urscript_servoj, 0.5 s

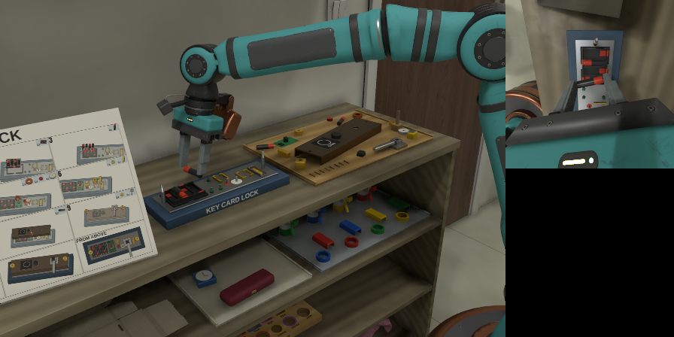R joints -20 14 87 11 71 112, 767 305 105, 7 22 -97, 100 -8 5, 49. Base. Camera 32 1051 592, 54 -72 -43, -81 -59 -4
servoj([-0.3559, 0.2409, 1.5213, 0.1911, 1.2366, 1.9520])
rq_move(141)
set_base([0.000, 0.000, 0.0000])

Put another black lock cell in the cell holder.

servoj([-0.3974, 0.3172, 1.4622, 0.2006, 1.2080, 2.2189])
rq_move(168)
set_base([0.000, 0.000, 0.0001])
